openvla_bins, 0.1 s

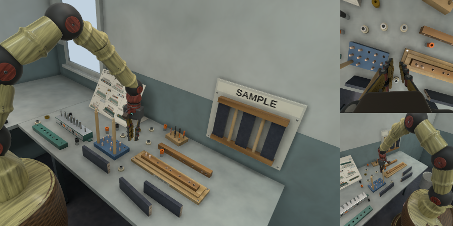R -190 123 1179, -9 87 48, 95 21 -22, 18. Base. Camera 812, 9 -87 -48

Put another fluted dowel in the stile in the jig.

111 128 133 126 138 133 35 128 128 128
